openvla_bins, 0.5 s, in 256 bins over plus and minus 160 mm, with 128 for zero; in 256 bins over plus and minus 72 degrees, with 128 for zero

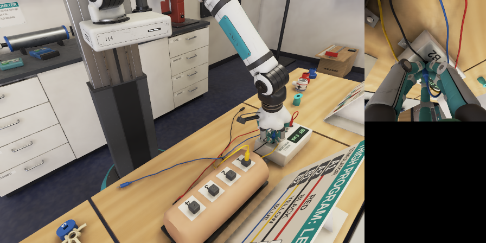R 319 54 764, 31 67 68, 77 -60 24, 8, tips 0 -15 147, 12 -2 148, 7 10 148, -6 9 148, -11 -3 147. Base. Camera 581, -6 -81 -58

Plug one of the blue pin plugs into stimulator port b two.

127 126 127 128 128 128 0 128 128 128 128 128 128 128 128 128 126 133 130 128 128 128 128 128 128
